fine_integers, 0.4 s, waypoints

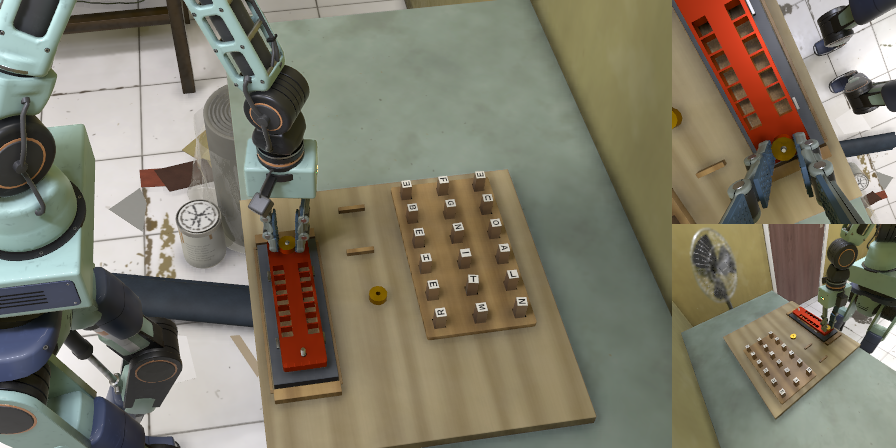R 370 22 78, 0 0 -100, -98 18 0, 25. Base. Camera 324 -823 1162, 9 62 -78, 99 -15 0
37023,2164,7811,20108,-24107,25,2532,0,0,0

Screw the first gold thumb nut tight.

37023,2164,7811,14752,-27736,34,29,0,4,0
